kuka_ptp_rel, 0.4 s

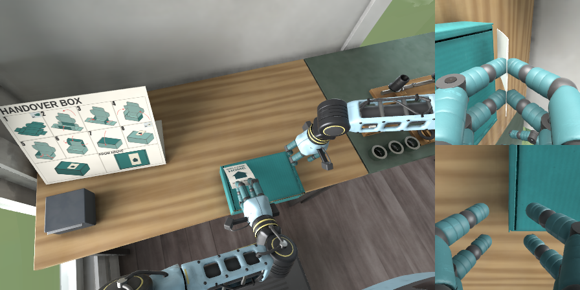R joints 67 36 -100 96 67 -69 -23, 426 -130 926, -1 0 -100, 2 100 0, 34, tips 19 -25 131, 19 25 131, -19 25 131, -19 -25 131. L joints 29 35 -99 113 -36 -84 -78, 381 75 946, 87 -2 -50, 50 -2 87, 0, tips 19 5 130, 19 -6 131, -19 -7 130, -19 5 130. Torso joints 878. Base. Camera 231 214 1607, 40 -14 -91, -28 -96 2

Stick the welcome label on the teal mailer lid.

R: PTP_REL {A1 0.01, A2 -0.07, A3 0.00, A4 -0.02, A5 -0.01, A6 -0.04, A7 0.04}
R: GRIP(34.6)
L: PTP_REL {A1 -1.52, A2 -13.26, A3 1.39, A4 -9.74, A5 0.94, A6 -2.13, A7 -2.56}
